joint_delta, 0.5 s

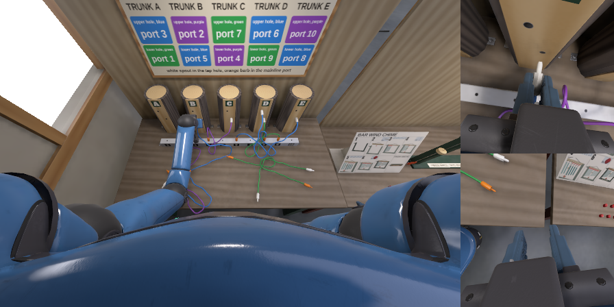R joints 87 -5 130 30 -106 -91, 207 -550 1093, 50 -22 -84, 20 -91 35, 36. L joints -3 17 86 -2 -66 4, 674 195 1017, 61 1 -80, 1 -100 0, 14. Torso joints 831. Base. Head 0 62. Camera 94 0 1738, 47 0 -88, 0 -100 0

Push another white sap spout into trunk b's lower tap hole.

L498532443498534503486 B500500500
